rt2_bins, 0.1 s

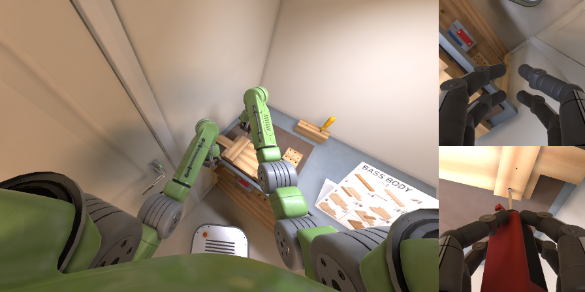R 647 -98 180, 26 -4 -97, 28 96 4, 10, tips 20 -10 143, 18 16 145, -18 26 146, -18 -21 145. L 443 85 120, 0 -1 -100, -30 95 -1, 13, tips 18 15 147, 18 -15 147, -18 -14 147, -18 14 147. Base. Camera 100 8 794, 55 5 -83, 10 -100 0

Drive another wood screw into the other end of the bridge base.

0 128 128 127 128 128 128 255 128 128 128 128 128 128 128 128 128 128 128 128 128 128 128 128 128 128 228 128 128 128 128 128 128 128 128 128 128 128 128 128 128 128
